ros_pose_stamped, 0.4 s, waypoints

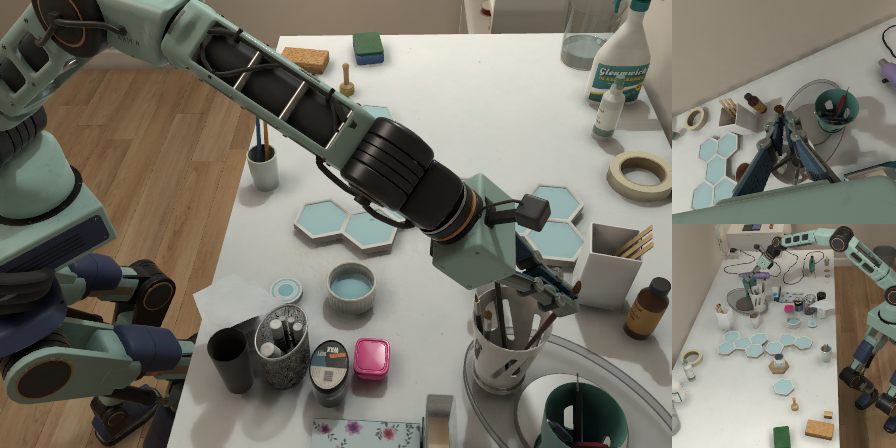R 406 -714 223, 50 -49 -71, -76 -64 -10, 6. Camera -31 -886 800, 41 55 -73, 76 -65 -6
pose: {position: {x: 0.4061, y: -0.7140, z: 0.2230}, orientation: {x: 0.830, y: -0.408, z: 0.361, w: 0.117}}
gripper: {position: 0.0058}

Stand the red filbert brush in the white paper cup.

pose: {position: {x: 0.4131, y: -0.7273, z: 0.3311}, orientation: {x: 0.835, y: -0.400, z: 0.361, w: 0.115}}
gripper: {position: 0.0003}
